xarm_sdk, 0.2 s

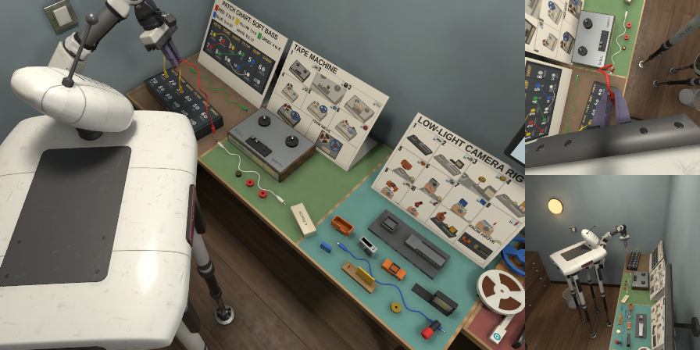R 567 -122 383, -15 -33 -93, -92 40 0, 10. Base. Camera -401 -349 1129, 58 -2 -82, -5 -100 -1
arm.set_servo_cartesian([566.6, -121.5, 382.9, -179.9, -21.4, -113.7])
arm.set_gripper_position(79)
base.move(0.0, 0.0, 0.0)

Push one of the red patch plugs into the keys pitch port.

arm.set_gripper_position(3)
base.move(-0.1, -0.1, 0.0)
